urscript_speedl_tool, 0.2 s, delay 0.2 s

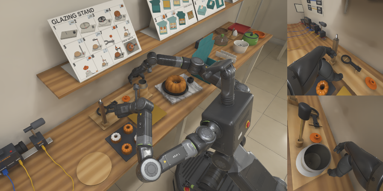R -47 903 1084, 0 100 0, -100 0 0, 69, tips 15 5 124, 24 89 125, 6 89 125, -10 40 66, -22 39 60. L -145 824 756, -25 73 64, 95 5 32, 69, tips 15 -5 124, 24 -88 125, 6 -89 125, -10 -40 66, -22 -40 59. Base. Camera 987, 0 69 72, 100 0 0

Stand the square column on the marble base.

speedl(in_tool([0.000, 0.000, 0.000, 0.00, 0.00, 0.00]), a=5) # right
rq_move(73) # right
set_thumb([0.000, 0.000, 0.000]) # right
set_index([0.000, 0.000, 0.000]) # right
set_middle([0.000, 0.000, 0.000]) # right
set_ring([0.000, 0.000, 0.000]) # right
set_little([0.000, 0.000, 0.000]) # right
speedl(in_tool([0.000, -0.131, 0.003, 0.48, 0.18, -0.56]), a=5) # left
rq_move(73) # left
set_thumb([0.000, 0.000, 0.000]) # left
set_index([0.000, 0.000, 0.000]) # left
set_middle([0.000, 0.000, 0.000]) # left
set_ring([0.000, 0.000, 0.000]) # left
set_little([0.000, 0.000, 0.000]) # left
set_base([0.000, 0.000, 0.00])
